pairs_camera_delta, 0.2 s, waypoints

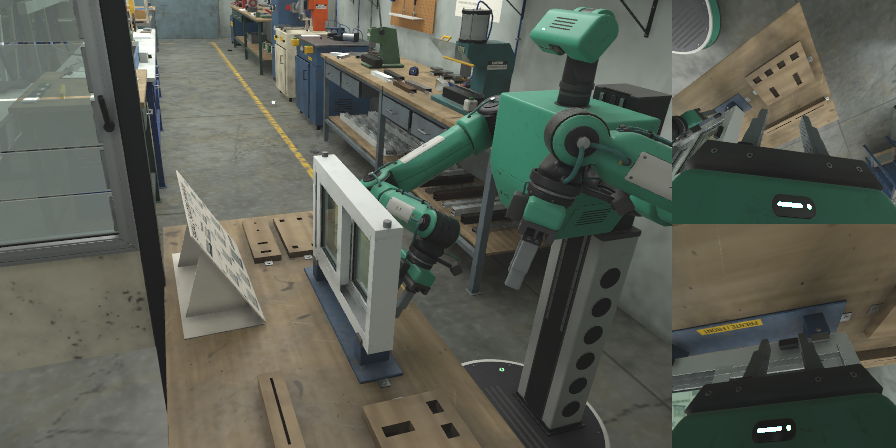R 126 187 1179, -47 85 26, 30 43 -85, 42. L 265 72 760, -25 90 37, -38 26 -89, 48. Base. Camera 1577, 2 -90 -44

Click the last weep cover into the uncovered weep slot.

R: position x=+23 y=-32 z=+17 rotation rx=+0.1 ry=+0.1 rz=+0.0 | L: position x=+0 y=+0 z=+0
